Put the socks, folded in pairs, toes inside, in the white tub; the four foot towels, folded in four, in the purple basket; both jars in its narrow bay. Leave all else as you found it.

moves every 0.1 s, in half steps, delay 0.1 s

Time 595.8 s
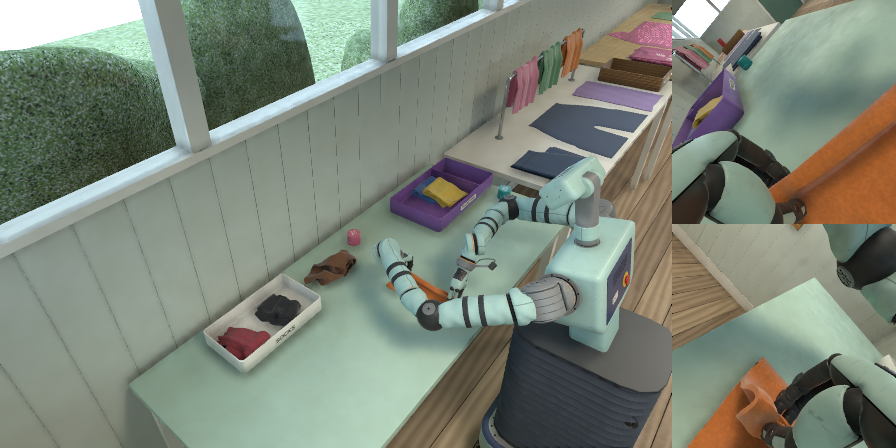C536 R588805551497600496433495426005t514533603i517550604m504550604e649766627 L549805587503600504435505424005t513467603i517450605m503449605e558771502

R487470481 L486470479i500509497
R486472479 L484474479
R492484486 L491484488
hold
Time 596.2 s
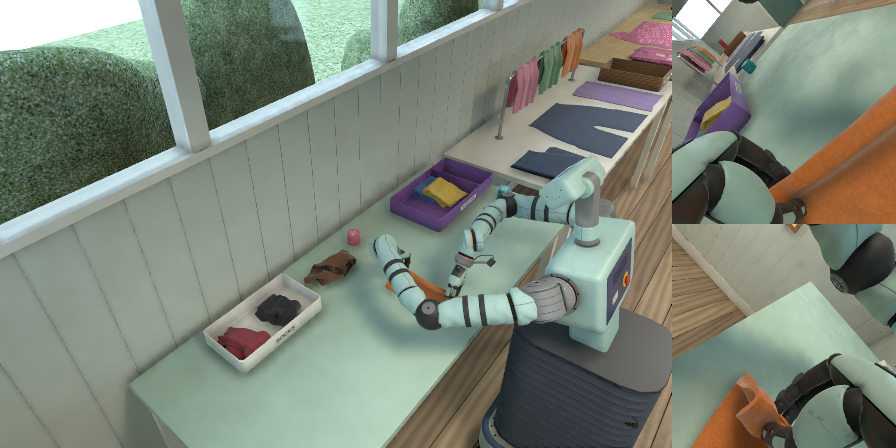C536 R584798547497600496433495426005t514533603i517550604m504550604e645761624 L545798583503600504435505424005t514467603i517450605m503449605e556767500

L502500499m501504499
hold
hold
R502500499 Lm500504498
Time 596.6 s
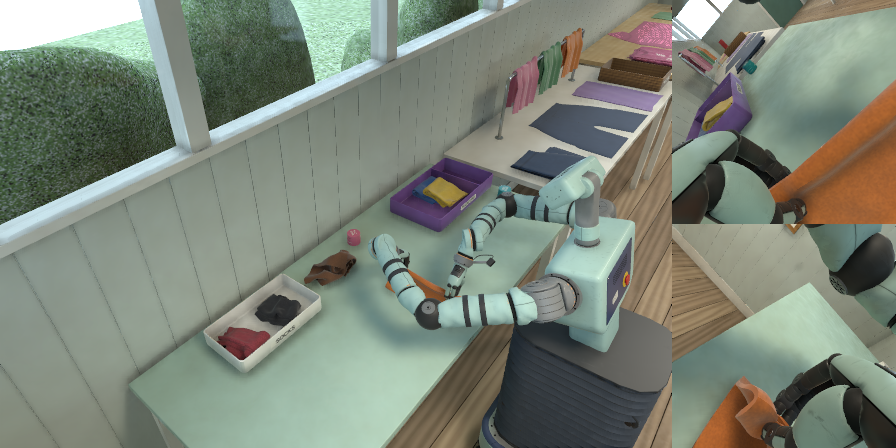C536 R584798546497600496433495426005t514533603i517550604m504550604e645760623 L545798582503600504435505424005t514467603i517450605m504450605e556767499

hold
R502500501
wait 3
R492498486 L491498488
R483496474 L479496476
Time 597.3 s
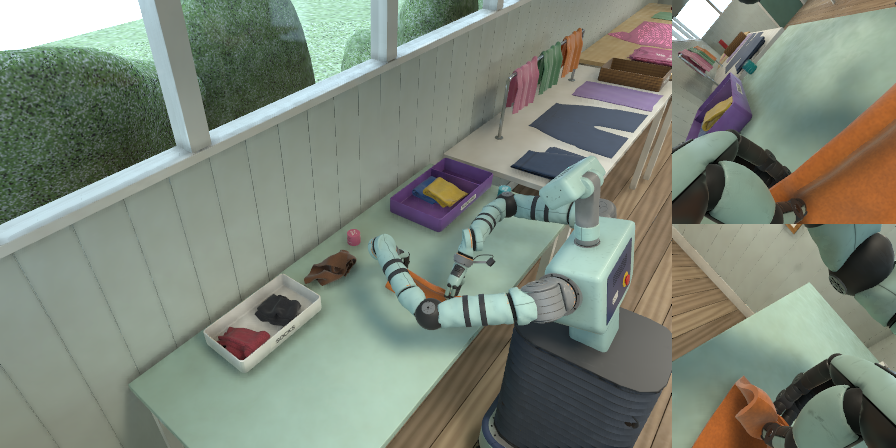C536 R584798547497600496433495426005t514533603i517550604m504550604e645760624 L545798582503600504435505424005t514467603i517450605m504450605e556767499

R486498477 L482496478
R493500487 L488500487
R504506499 L500508500
R510516508 L511514510
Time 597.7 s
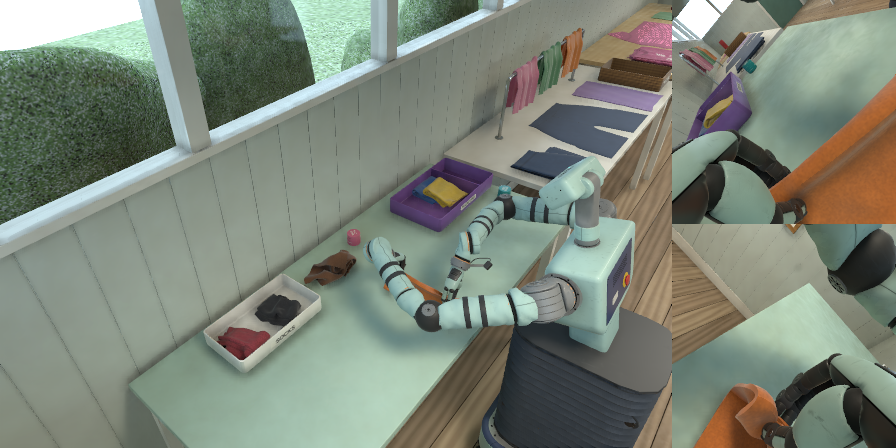C536 R581797542497600496433495426005t514533603i517550604m504550604e642760619 L541798578503600504435505424005t514467603i517450605m504450605e556766497

R514524515 L514522515
R517528516 L517528516
R516530514e518530512 L516530514
R513528511 L511528512
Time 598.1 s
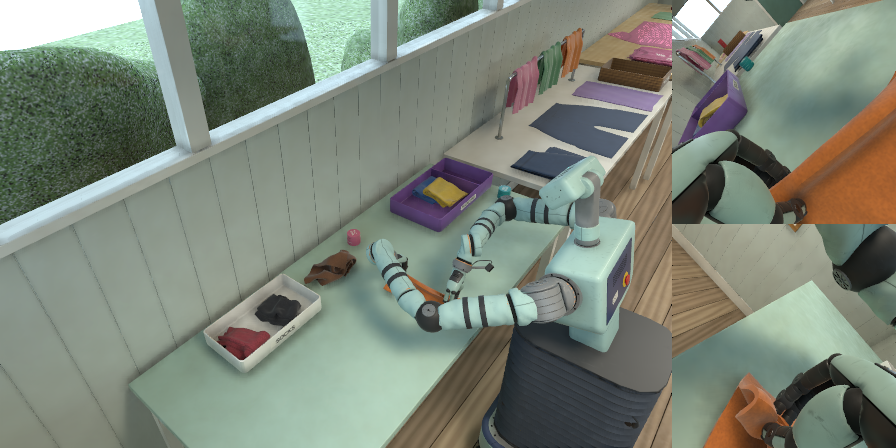C536 R584803545496600496433495426005t514533603i517550604m504550604e644763622 L544803581503600504435505424005t514467603i517450605m504450605e557769499

R510526508 L509526510
R510526508 L510524508
R508522508 L510520506
R508516506 L508516506
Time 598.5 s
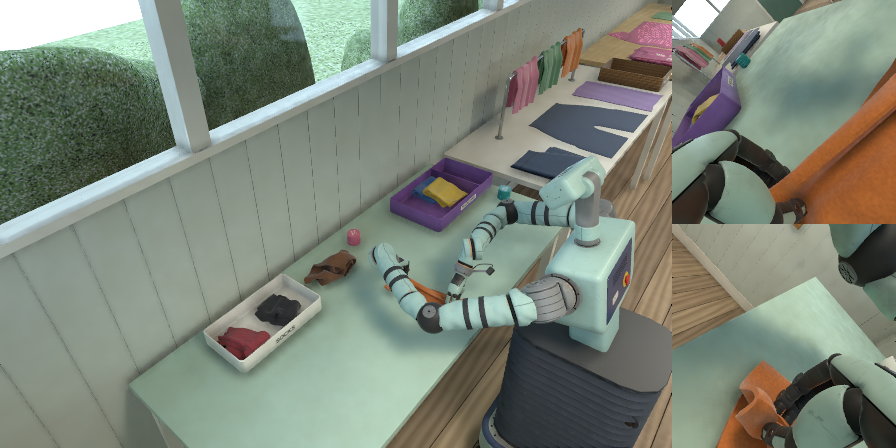C536 R585809548496600496433495426005t514533603i517550604m504550604e647768624 L545809583503600504435505424005t514467603i517450605m504450605e558772501

R508508506 L508510508
R508504508 L508504508
R511502510t500506498i500495498m500498499 L508502508t500493498i500506498m500502499
R511502510t499498500i500501500m499502500 L511502510t499501500i500500499m500499500
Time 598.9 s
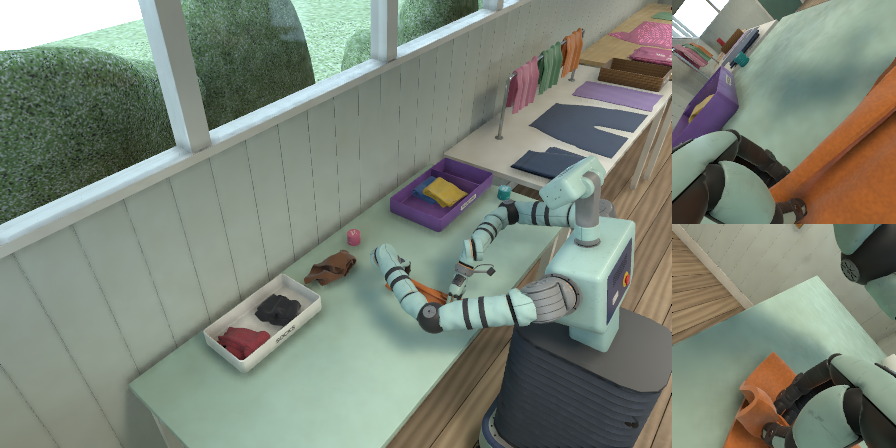C536 R587810549496600496433495426005t514533603i517550604m504550604e649770625 L547811585503600504435505424005t514467603i517450605m504450605e559774502

R511502512t499489502i500507501m499507501 L514500513t499511502i500493501m500493501
R514500513t499491502i500504501m500504501 L514500515t499508502i500496501m500497501
R516500514t499487502i500509501m500508501 L514502515t499513501i500491500m500492500
R514502515t500496500i500503500m500502500 L514502515t499507500i500498500m500498500
